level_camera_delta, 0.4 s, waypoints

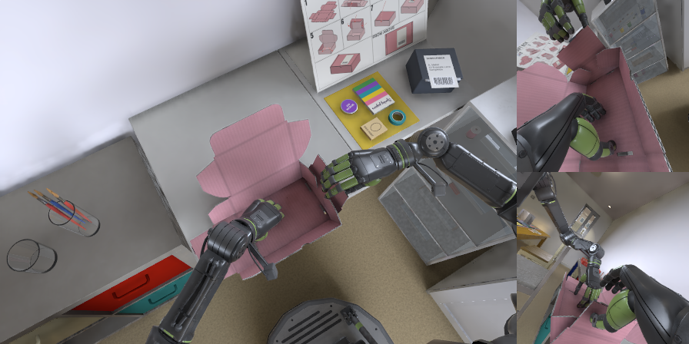R 167 766 265, -62 75 -24, -71 -67 -23, 53, tips 14 14 124, 21 82 125, 4 82 125, -13 82 122, -28 84 109. L 0 885 208, -3 100 4, -69 0 -73, 51, tips 15 -14 124, 21 -81 125, 4 -79 125, -12 -80 121, -28 -82 109. Base. Camera 903, -2 92 38, 100 2 0

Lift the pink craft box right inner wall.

R466492489502499501499t500501500i500500500r500500500l500500500 L499512497498500501502t499503500i501503500m499500500l500500500 B500500500
